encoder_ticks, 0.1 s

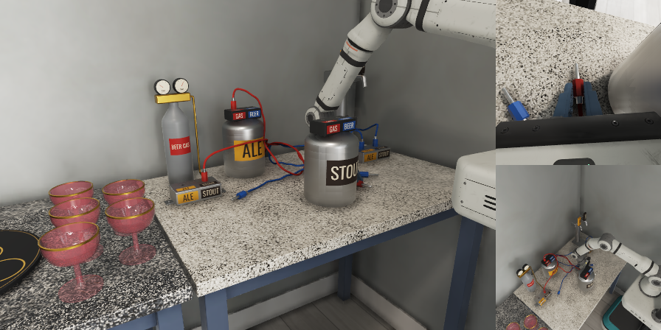R joints -13 68 79 3 78 -12, 510 118 21, -69 -12 -71, -34 93 18, 15. Torso joints 550. Camera -240 733 375, 89 -34 -31, -37 -93 -4
1895,2816,2945,2080,2935,1908,15,550

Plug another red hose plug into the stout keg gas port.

1903,2754,2991,2091,2912,1900,0,550
